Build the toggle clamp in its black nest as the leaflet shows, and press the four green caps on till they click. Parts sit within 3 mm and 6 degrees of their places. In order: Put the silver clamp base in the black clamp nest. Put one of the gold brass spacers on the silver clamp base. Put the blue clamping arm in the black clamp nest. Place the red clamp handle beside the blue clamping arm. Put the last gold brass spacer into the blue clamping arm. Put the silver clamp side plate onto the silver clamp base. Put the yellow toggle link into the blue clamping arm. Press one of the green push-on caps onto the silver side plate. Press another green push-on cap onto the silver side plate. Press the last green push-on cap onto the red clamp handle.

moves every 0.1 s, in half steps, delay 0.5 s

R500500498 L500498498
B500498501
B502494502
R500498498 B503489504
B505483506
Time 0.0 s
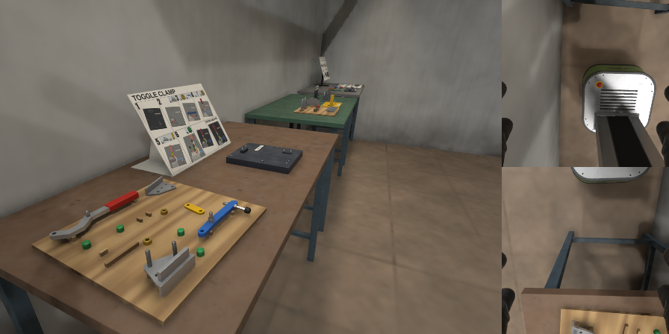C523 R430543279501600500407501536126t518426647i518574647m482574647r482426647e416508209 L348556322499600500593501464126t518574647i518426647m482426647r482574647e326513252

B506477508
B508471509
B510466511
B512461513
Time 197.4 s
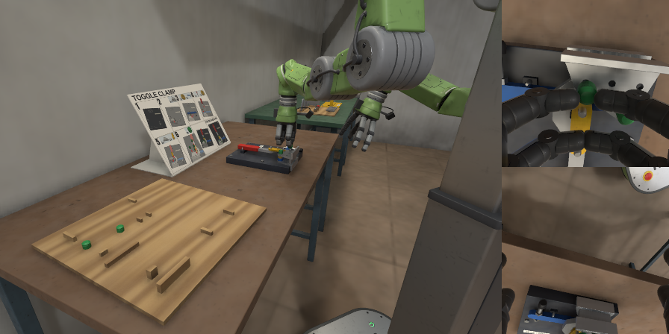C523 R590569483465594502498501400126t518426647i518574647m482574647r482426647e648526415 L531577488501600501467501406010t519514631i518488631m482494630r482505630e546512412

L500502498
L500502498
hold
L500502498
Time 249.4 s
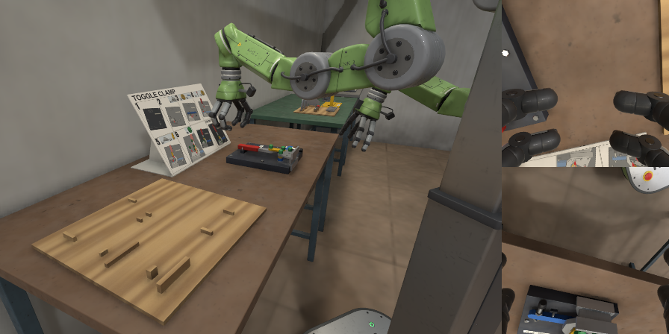C523 R590569483465594502498501400126t518426647i518574647m482574647r482426647e648527415 L483554460500600500434500425040t518528630i518471631m482472631r482528630e534509404

hold
hold
hold
hold
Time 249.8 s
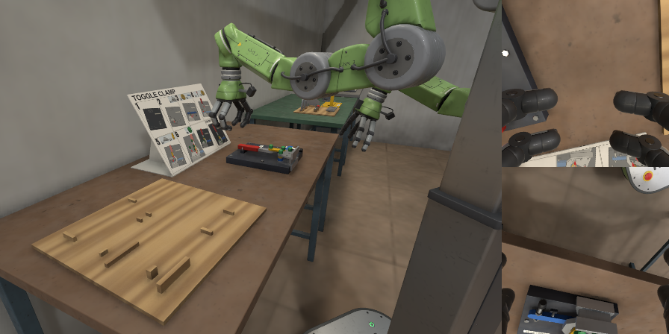C523 R590569483465594502498501400126t518426647i518574647m482574647r482426647e648527415 L483554460500600500434500425040t518528630i518471631m482472631r482528630e534509404

done
